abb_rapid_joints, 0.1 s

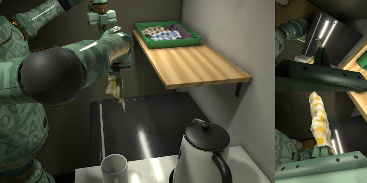R joints 117 40 -108 113 -56 44 -50, 408 -9 351, -4 75 -66, 100 2 -4, 2. L joints 118 50 -90 110 152 -123 25, 413 217 389, 5 -3 -100, 98 17 4, 2. Torso joints 406. Base. Camera 348 -768 679, 18 86 -48, 98 -21 -1
T_ROB_R: MoveAbsJ [117.1,39.9,-108.5,112.6,-56.2,44.4,-50.2], vmax, fine, tool0;
T_ROB_R: g_MoveTo 1.8;
T_ROB_L: MoveAbsJ [118.3,49.5,-89.7,110.4,152.1,-122.8,25.2], vmax, fine, tool0;
T_ROB_L: g_MoveTo 1.9;
Set_torso [406.1];
Set_base [0.0,0.0,0.0];

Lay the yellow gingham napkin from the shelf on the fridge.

T_ROB_R: MoveAbsJ [118.3,35.3,-111.9,110.1,-59.0,49.5,-50.1], vmax, fine, tool0;
T_ROB_R: g_MoveTo 0.1;
T_ROB_L: MoveAbsJ [114.4,47.7,-92.6,109.7,152.5,-123.7,23.2], vmax, fine, tool0;
T_ROB_L: g_MoveTo 0.0;
Set_base [0.1,0.0,0.0];
